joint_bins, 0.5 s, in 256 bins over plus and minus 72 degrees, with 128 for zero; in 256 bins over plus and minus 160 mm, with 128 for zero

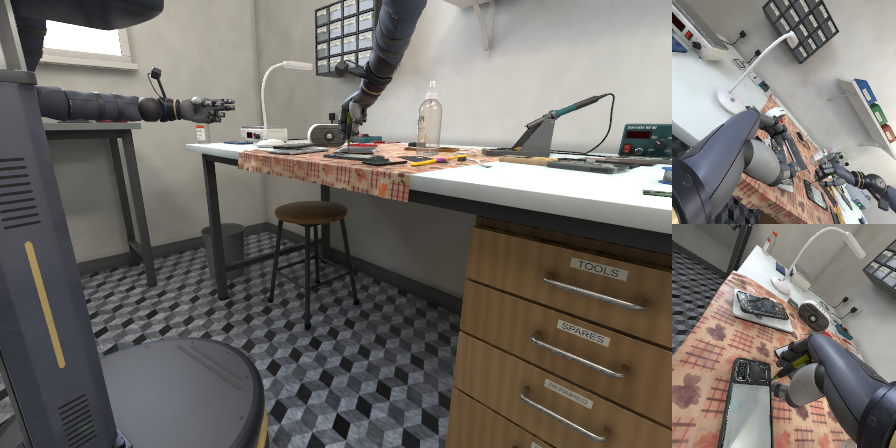R joints 64 44 -87 79 109 -33 -47, 586 -149 816, 6 16 -99, 47 87 17, 23, tips 15 28 124, 23 66 126, 7 66 126, -10 41 66, -22 39 59. L joints -17 27 7 103 121 -36 -4, 470 230 905, 29 -96 0, -96 -29 0, 35, tips 15 -22 124, 24 -72 125, 6 -72 125, -10 -40 66, -22 -39 59. Torso joints 703. Base. Camera -222 -693 856, 77 56 -29, 59 -81 0

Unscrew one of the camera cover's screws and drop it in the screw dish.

127 133 123 149 39 141 241 60 128 128 128 128 128 128 128 128 128 128 128 128 128 128 128 128 128 128 128 128 128 128 92 128 128 128 128 128 128 128 128 128 128 128 128 128 128 128 128 128 128 128
